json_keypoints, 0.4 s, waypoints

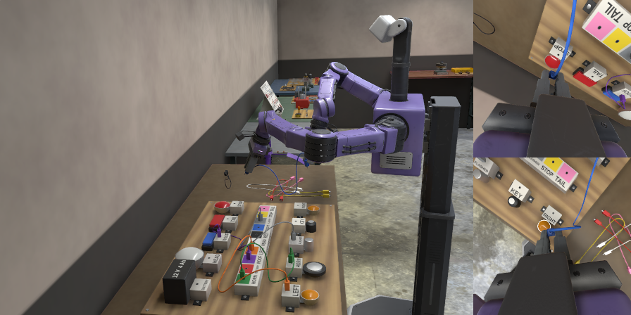R 364 135 223, 22 33 -92, 83 -55 0, 12. L 583 214 200, 41 -6 -91, -42 87 -25, 14. Base. Camera 30 1781 749, 34 -89 -29, -94 -35 -4
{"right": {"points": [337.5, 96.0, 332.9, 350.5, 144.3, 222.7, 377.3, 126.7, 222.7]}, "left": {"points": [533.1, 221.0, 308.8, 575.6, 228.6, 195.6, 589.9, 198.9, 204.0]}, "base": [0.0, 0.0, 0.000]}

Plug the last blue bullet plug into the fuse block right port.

{"right": {"points": [344.7, 124.0, 291.8, 372.2, 181.2, 189.4, 388.7, 169.8, 189.5]}, "left": {"points": [500.4, 341.7, 337.1, 509.0, 327.7, 217.8, 522.8, 313.9, 222.1]}}
